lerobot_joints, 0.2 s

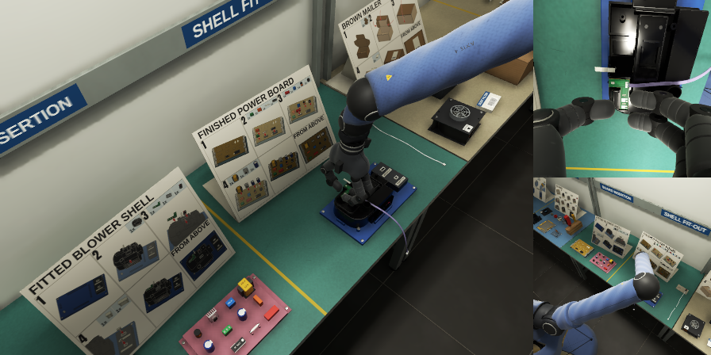R joints -29 128 0 109 -44 22 -29, 633 -609 886, 2 6 -100, -93 38 1, 16, tips 0 -20 158, 15 18 160, -15 18 160. Torso joints 608. Base. Camera 493 69 1804, 31 -55 -78, -91 -41 -7
{"j1.pos": -28.7, "j2.pos": 128.2, "j3.pos": -0.3, "j4.pos": 109.1, "j5.pos": -44.3, "j6.pos": 22.3, "j7.pos": -29.4, "grip.pos": 11, "thumb_x.pos": 0.0, "thumb_y.pos": -20.2, "thumb_z.pos": 158.4, "index_x.pos": 15.2, "index_y.pos": 18.4, "index_z.pos": 159.9, "middle_x.pos": -15.2, "middle_y.pos": 18.2, "middle_z.pos": 160.1, "t1.pos": 607.6, "forward.pos": 0.0, "left.pos": 0.0, "turn_left.pos": 0.0}

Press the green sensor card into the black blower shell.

{"j1.pos": -25.1, "j2.pos": 123.3, "j3.pos": -2.0, "j4.pos": 107.0, "j5.pos": -42.2, "j6.pos": 26.7, "j7.pos": -33.1, "grip.pos": 11, "thumb_x.pos": 0.0, "thumb_y.pos": -20.4, "thumb_z.pos": 158.3, "index_x.pos": 15.2, "index_y.pos": 18.2, "index_z.pos": 159.8, "middle_x.pos": -15.2, "middle_y.pos": 18.1, "middle_z.pos": 160.0, "t1.pos": 607.5, "forward.pos": 0.0, "left.pos": 0.0, "turn_left.pos": 0.0}
